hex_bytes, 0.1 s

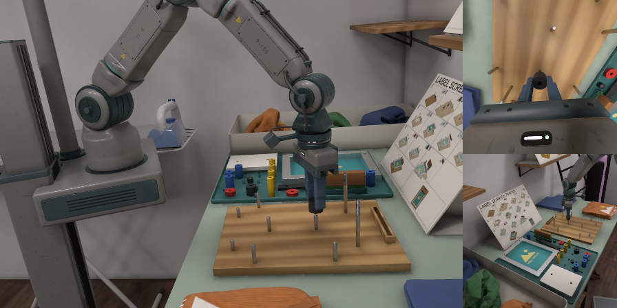R 140 367 742, 0 100 0, -25 0 97, 27. Base. Camera 1256, -3 32 95, 99 10 0

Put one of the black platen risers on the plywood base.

80B7FB839800800800FFF800800800
